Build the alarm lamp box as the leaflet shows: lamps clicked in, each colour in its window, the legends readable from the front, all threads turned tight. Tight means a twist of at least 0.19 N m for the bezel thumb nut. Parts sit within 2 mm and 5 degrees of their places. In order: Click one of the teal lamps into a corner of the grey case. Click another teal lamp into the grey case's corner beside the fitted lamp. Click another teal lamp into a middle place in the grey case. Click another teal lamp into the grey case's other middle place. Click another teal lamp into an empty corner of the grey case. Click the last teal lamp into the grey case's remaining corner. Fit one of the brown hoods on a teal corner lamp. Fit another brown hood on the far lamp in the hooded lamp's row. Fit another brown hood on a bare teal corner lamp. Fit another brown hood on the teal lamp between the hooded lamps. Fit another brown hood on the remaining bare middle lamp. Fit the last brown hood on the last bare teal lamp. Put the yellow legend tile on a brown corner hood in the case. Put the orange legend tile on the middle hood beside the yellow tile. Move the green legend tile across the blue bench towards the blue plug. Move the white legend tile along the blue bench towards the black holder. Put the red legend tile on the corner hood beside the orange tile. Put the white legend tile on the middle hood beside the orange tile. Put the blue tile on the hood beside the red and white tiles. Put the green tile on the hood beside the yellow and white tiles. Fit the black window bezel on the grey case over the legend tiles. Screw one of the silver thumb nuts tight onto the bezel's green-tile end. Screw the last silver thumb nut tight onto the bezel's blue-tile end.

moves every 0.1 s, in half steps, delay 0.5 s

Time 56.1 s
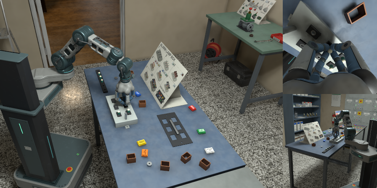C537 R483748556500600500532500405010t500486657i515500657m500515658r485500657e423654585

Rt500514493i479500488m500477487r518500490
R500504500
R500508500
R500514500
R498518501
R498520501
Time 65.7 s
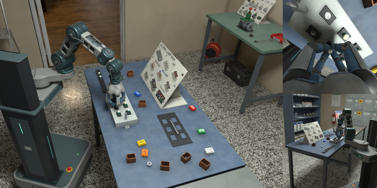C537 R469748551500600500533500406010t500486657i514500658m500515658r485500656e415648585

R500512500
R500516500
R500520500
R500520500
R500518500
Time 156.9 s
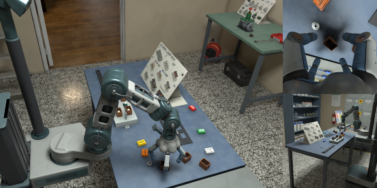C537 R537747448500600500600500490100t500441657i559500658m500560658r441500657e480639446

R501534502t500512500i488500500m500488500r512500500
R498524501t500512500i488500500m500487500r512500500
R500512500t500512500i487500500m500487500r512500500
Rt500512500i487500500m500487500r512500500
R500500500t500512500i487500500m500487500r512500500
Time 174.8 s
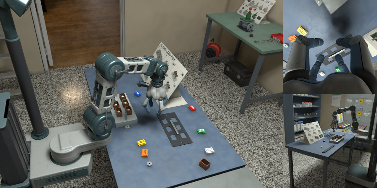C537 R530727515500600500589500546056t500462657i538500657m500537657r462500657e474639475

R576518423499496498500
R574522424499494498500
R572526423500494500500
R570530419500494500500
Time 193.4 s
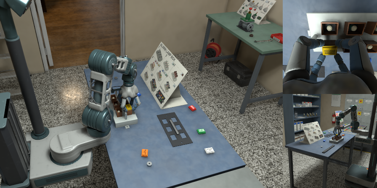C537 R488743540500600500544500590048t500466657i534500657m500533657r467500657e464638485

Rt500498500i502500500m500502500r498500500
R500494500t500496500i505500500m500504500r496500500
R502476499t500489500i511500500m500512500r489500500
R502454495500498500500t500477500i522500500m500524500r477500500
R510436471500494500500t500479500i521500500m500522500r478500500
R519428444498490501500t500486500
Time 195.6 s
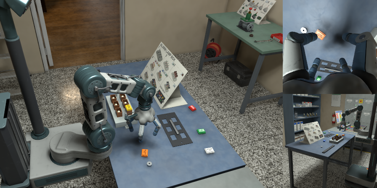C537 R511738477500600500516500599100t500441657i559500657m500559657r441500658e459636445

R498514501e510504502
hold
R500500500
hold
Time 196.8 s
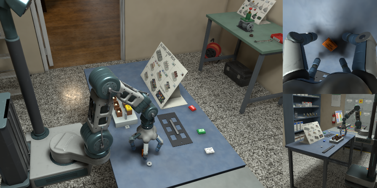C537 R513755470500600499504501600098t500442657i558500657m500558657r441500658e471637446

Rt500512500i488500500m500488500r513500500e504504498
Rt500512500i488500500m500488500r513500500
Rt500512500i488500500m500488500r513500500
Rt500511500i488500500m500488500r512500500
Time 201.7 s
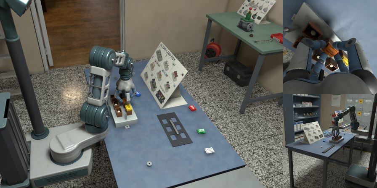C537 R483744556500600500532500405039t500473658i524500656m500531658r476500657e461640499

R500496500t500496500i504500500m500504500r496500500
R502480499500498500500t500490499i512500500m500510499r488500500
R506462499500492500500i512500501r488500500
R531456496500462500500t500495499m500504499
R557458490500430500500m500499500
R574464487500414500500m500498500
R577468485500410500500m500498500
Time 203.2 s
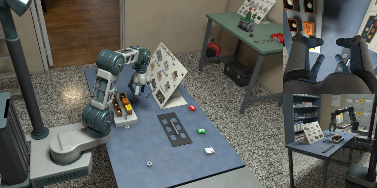C537 R510728552499600500599501485057t500462657i537500657m500538658r463500657e473643493

R582502485500412500500
R582506487500410500500
R582510487501410497500
R578512487501412497500
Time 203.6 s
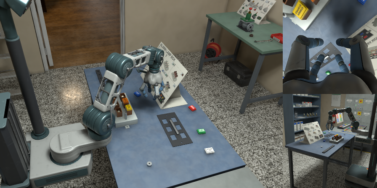C537 R527726549499600500588500548056t500462657i537500657m500538658r463500657e483648494

R568512489502412499500
R556512493500410500500
R541510493499410498500
R527508496501416497500
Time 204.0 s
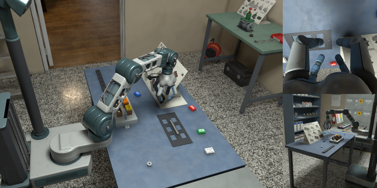C537 R545727546499600500540500592056t500462657i537500657m500538658r463500657e493656496

R514504497502448499500e512518497
Re507510497
R500500500500498500500
R498498501
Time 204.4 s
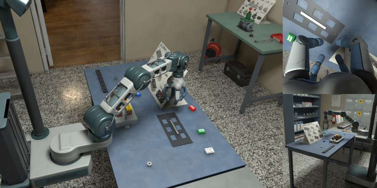C537 R557729544499600500476500597056t500462657i537500657m500538658r463500657e502666498

hold
R497492490500506500500t500488500i513500500m500512500r488500500
R491480469500518500500t500478500i522500500m500522500r478500500
R484468443500526500500
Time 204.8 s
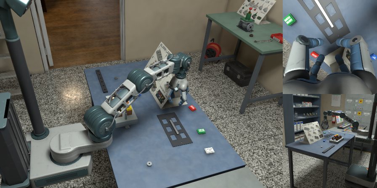C537 R559730544499600500454500589056t500462657i537500657m500538658r463500657e503668498

R478458422500528500500
R472454409500528500500
R469456404500528500500
R470462401500528500500
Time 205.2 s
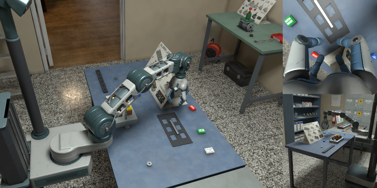C537 R558728541500600500459500591076t500452657i547500658m500547658r454500657e502665495

R470468401499528503500
R471472399499528503500
R471474399499528503500
R470478397498530501500e459474424
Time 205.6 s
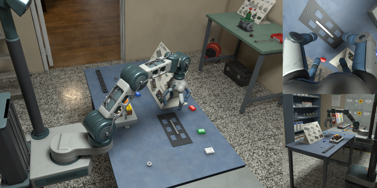C537 R553719523501600501479500598100t500441657i559500657m500559658r441500657e495652479

R468482398498528501500e456478428
R470484397499528503500
R471488399501528502500
R470490397501528502500
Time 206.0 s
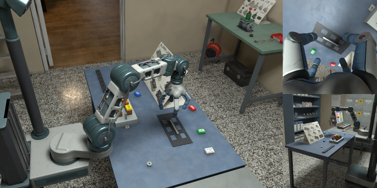C537 R547713502501600501500499600100t500441657i559500657m500559658r441500657e486643463

R469492395498528501500
R468494398498528501500
R469496399499528503500
R470496397499528503500
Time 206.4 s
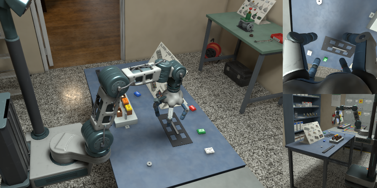C537 R541710480501600501521499598100t500441657i559500657m500559658r441500657e476638448

R470498397498528501500
R472498409500528500500
R478500428500528500500
R487500455498522501500
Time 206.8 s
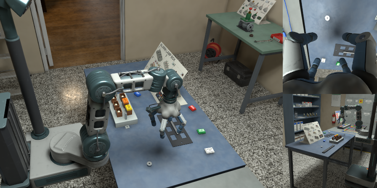C537 R534709458501600500540499591100t500441657i559500657m500559658r441500657e465636437

R496500482498512501500
hold
hold
R500500500 B499500501
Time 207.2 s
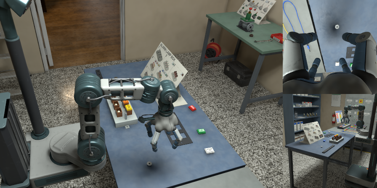C537 R529708439501600501559499581100t500441657i559500657m500559658r441500657e457636430

B490500506
B476500516
B466499523
B465499524
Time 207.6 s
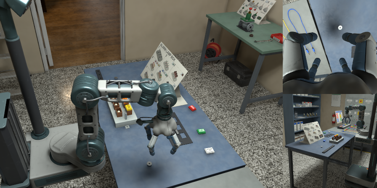C537 R528708437501600500563500578100t500441657i559500657m500559658r441500657e456636430

B476500516
B491500506
B499500504
B501500510
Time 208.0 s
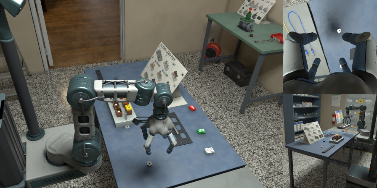C537 R519708439500600500559500580100t500441657i559500657m500559658r441500657e448636429

B500500519
B500500527
R501500502 B500500533
B500500539
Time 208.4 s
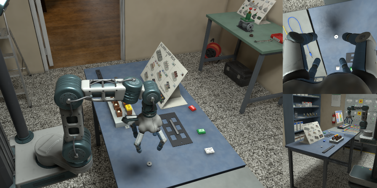C537 R514709441501600500557500582100t500441657i559500657m500559658r441500657e443636428

B500500545
B500500551
B500500556
B500500561
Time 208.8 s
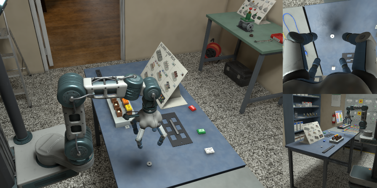C537 R514708450501600500550500586100t500441657i559500657m500559658r441500657e444636432

R499500503 B500500565
B500500569
B500500573
R500500500500498500500 B500500576
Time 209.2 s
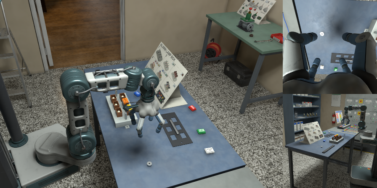C537 R511708469501600500536500593100t500441657i559500657m500559658r441500657e444636441

B500500579
B500500581
B500500582
B500500583
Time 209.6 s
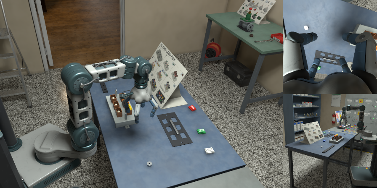C537 R502708494501600500516500599100t500441657i559500657m500559658r441500657e443636452

B500500583
B500500583
B500500581
B500500580
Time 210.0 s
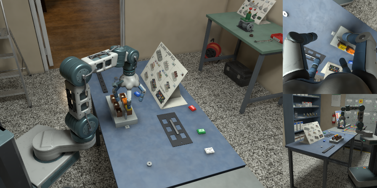C537 R485708520500600500490500600100t500441657i559500657m500559658r441500657e439636465

B500500578
B500500575
B500500571
B500500567
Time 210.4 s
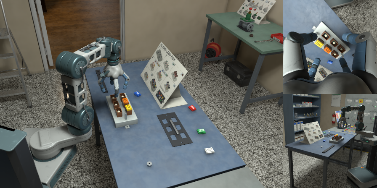C537 R462708541500600500466500594100t500441657i559500657m500559658r441500657e431636476

B500500563
B500500558
B500500553
R502500499 B500500547
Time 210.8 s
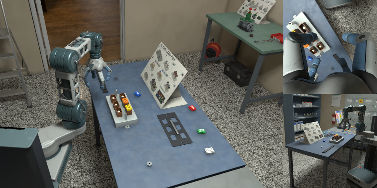C537 R437708555500600500445500583100t500441657i559500657m500559658r441500657e422636485

B500500541
B500500535
B500500529
B500500522
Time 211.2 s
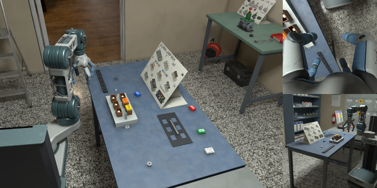C537 R416708562500600500430500572100t500441657i559500657m500559658r441500657e414636490

R502500499500502500500 B500500515
B500500508
B501500502
B504500499
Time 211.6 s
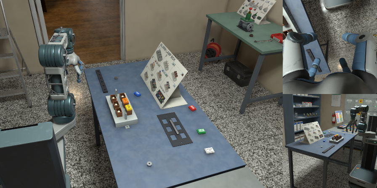C537 R402708564500600500423500564100t500441657i559500657m500559658r441500657e408636492

B510500499
B515500499
B521500500
B526500500
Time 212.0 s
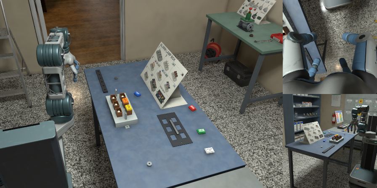C537 R398708564500600501421500562100t500441657i559500657m500559658r441500657e406636493

B531500500
B536500500
B541500500
B545500499
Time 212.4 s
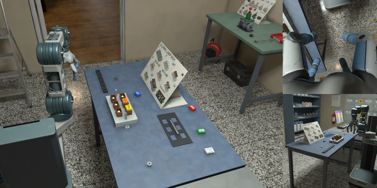C537 R397708570500600501422500562100t500441657i559500657m500559658r441500657e404636499

B549500499
B553500500
B557500500
B561500500
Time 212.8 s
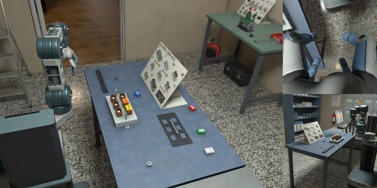C537 R391708585500600501422500562100t500441657i559500657m500559658r441500657e399636514

B563500500
B565500500
B568500500
B570500500
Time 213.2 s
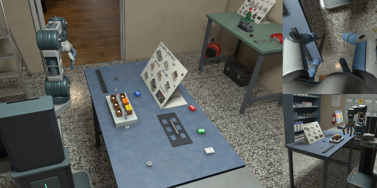C537 R384708607500600501422500562100t500441657i559500657m500559658r441500657e392636536

B571500500
B572500500
B572500500
B572500500
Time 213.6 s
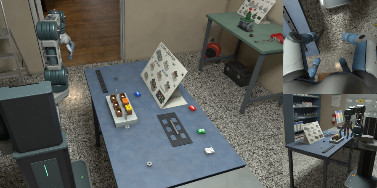C537 R375708635500600501422500562100t500441657i559500657m500559658r441500657e382636563

B572500499
B572500499
B571500500
B569500500
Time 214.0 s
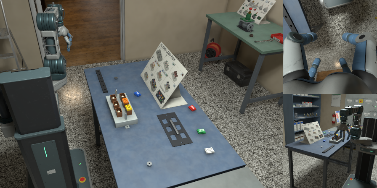C537 R364708665500600500422500562100t500441657i559500657m500559658r441500657e372636594

B567500500
B564500500
B561500500
B559500500
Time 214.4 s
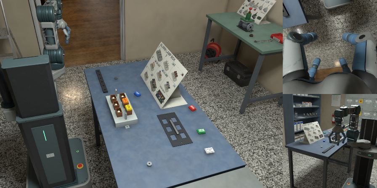C537 R354708696500600500422500562100t500441657i559500657m500559658r441500657e362636624

B556500500
B552500500
B547500500
B543500500
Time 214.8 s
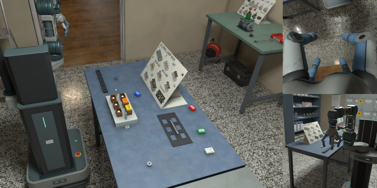C537 R345708723500600500422500562100t500441657i559500657m500559658r441500657e352636651

B539500500
B534500499
B528500499
B523500500
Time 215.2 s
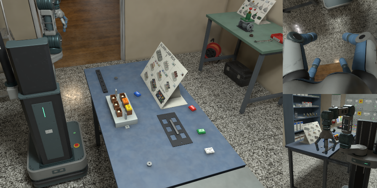C537 R337709745500600500422500562100t500441657i559500657m500559658r441500657e345636674

B519500500
B513500500
B507500500
B503500500
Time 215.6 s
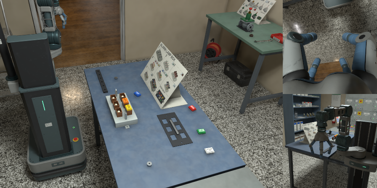C537 R332709760500600500422500562100t500441657i559500657m500559658r441500657e340636688

B503500496
B507500489
R501500502 B512499481
B516499475
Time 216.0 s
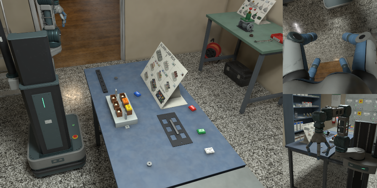C537 R330709766500600500422500562100t500441657i559500657m500559658r441500657e338636694

B520499470
R502500499 B524499464
B528499457
B532498452
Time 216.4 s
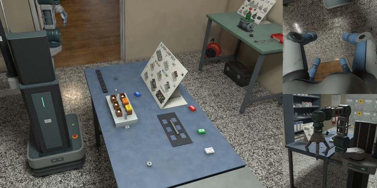C537 R333708768500600501424500565100t500441657i559500657m500559658r441500657e339636696

B536498446
B539498442
B542497438
B545497433
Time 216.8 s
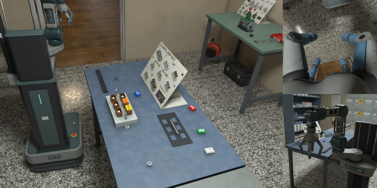C537 R345708776500600501431500573100t500441657i559500657m500559658r441500657e342636704

R503500501 B547497431
B549496427
B551496423
B552496422
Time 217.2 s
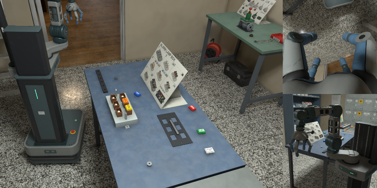C537 R365708786501600500446500584100t500441657i559500657m500559658r441500657e349636716

B553496421
B554495419
B554495419
B554495420
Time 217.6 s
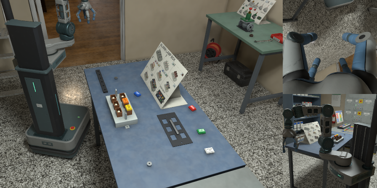C537 R392708794501600500467500594100t500441657i559500657m500559658r441500657e360636730

B554495421
B553495422
B551496424
B550496426
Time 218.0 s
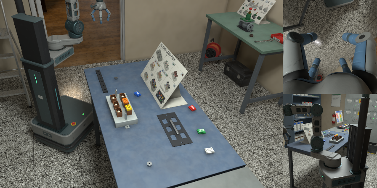C537 R424708795501600500492500600100t500441657i559500657m500559658r441500657e376636741

B549496427
B546496431
B543496436
B541497441
